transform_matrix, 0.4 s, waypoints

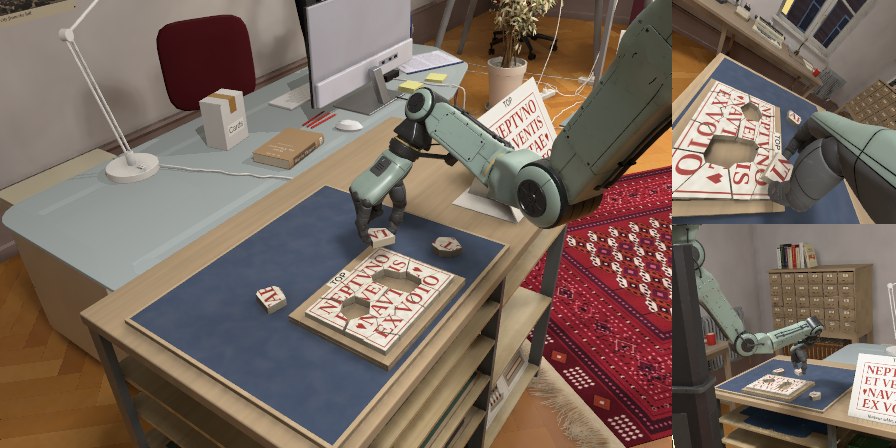R 515 -287 104, 1 -2 -100, 71 71 -1, 24, tips 19 27 149, 20 85 150, 8 54 76, -13 51 67. Base. Camera 275 681 777, 27 -79 -55, -96 -29 -5
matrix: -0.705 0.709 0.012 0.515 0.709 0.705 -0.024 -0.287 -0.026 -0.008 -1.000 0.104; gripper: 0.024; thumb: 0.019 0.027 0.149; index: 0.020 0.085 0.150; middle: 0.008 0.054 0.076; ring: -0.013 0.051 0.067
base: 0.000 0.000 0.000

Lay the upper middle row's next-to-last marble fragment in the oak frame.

matrix: -0.967 0.255 0.006 0.491 0.255 0.967 -0.009 -0.236 -0.008 -0.007 -1.000 0.086; gripper: 0.009; thumb: 0.021 0.044 0.144; index: 0.022 0.067 0.146
